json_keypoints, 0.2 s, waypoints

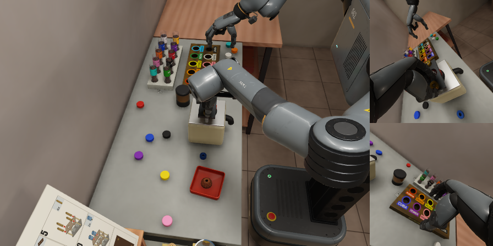R 490 -260 997, 1 0 -100, 100 -1 1, 73, tips 17 2 123, 28 91 125, 6 91 125, -13 40 67. L 508 95 982, -1 2 -100, -12 99 2, 25, tips 17 -26 123, 25 -67 125, 6 -67 125, -13 -40 65. Base. Camera 472 717 1642, 12 -64 -76, -99 -16 -2
{"right": {"points": [488.3, -260.3, 1116.9, 443.5, -259.9, 996.3, 536.1, -260.4, 997.5], "thumb": [16.8, 1.9, 123.5], "index": [27.6, 90.6, 124.7], "middle": [5.6, 91.3, 124.7], "ring": [-13.1, 40.3, 66.7]}, "left": {"points": [508.9, 92.8, 1102.3, 505.1, 117.7, 982.8, 510.4, 72.7, 981.9], "thumb": [16.7, -25.7, 123.3], "index": [25.4, -67.3, 124.6], "middle": [5.6, -67.4, 124.7], "ring": [-13.1, -39.8, 65.0]}, "base": [0.0, 0.0, 0.000]}

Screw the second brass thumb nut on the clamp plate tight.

{"right": {"points": [488.7, -260.6, 1116.2, 443.6, -260.1, 995.7, 536.5, -260.7, 996.8], "thumb": [17.1, 1.8, 123.5], "index": [27.6, 91.2, 124.6], "middle": [5.6, 91.8, 124.7], "ring": [-13.3, 40.3, 66.8]}, "left": {"points": [509.2, 92.1, 1102.2, 498.6, 114.0, 982.6, 518.1, 73.4, 981.9], "thumb": [16.6, -26.0, 123.3], "index": [25.1, -67.0, 125.1], "middle": [5.6, -66.8, 124.6], "ring": [-13.3, -40.0, 65.4]}}
